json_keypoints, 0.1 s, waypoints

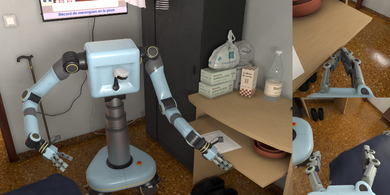R 358 -330 -29, 35 72 -59, 93 -25 25, 104. L 669 459 -15, 45 66 -60, 83 -56 0, 0. Camera 1650 -243 876, -88 25 -40, 28 96 -3
{"right": {"points": [315.9, -417.1, 42.2, 300.4, -314.9, -44.8, 416.3, -345.7, -13.2]}, "left": {"points": [615.6, 379.4, 57.4, 677.4, 453.1, -15.1, 660.8, 464.3, -15.2]}}

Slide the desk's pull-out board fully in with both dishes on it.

{"right": {"points": [315.2, -417.0, 41.9, 299.7, -314.9, -45.1, 415.6, -345.7, -13.5]}, "left": {"points": [601.3, 433.2, 50.4, 663.2, 511.5, -16.9, 646.4, 522.2, -17.0]}}
